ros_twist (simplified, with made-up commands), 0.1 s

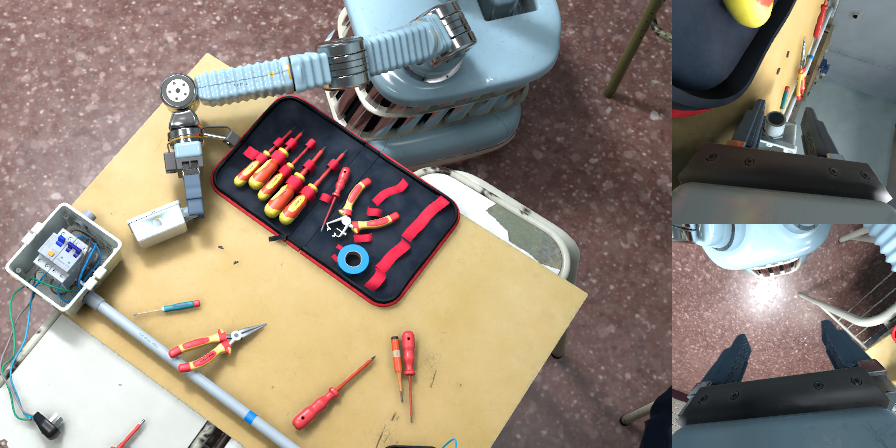R 311 37 947, 0 0 -100, 0 100 0, 94. L 669 541 805, 10 96 -28, -5 28 96, 49. Camera 626 1309 2510, -11 -37 -92, -97 26 1

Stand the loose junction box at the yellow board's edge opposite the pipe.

right_twist: {linear: {x: 0.000, y: 0.000, z: 0.000}, angular: {x: 0.00, y: 0.00, z: 0.00}}
right_gripper: {position: 0.094}
left_twist: {linear: {x: -0.004, y: 0.004, z: -0.003}, angular: {x: 0.07, y: -0.02, z: 0.00}}
left_gripper: {position: 0.044}
